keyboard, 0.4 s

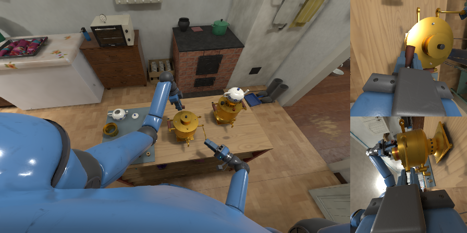R 193 717 303, -74 0 67, 0 100 0, 12. L 31 647 516, 35 93 -13, -9 -10 -99, 20. Base. Head 14 56. Camera 881, 0 83 56, 100 0 0

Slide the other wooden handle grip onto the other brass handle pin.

R> x12 L> d37 r4 s1 i4 e15 j2 x20
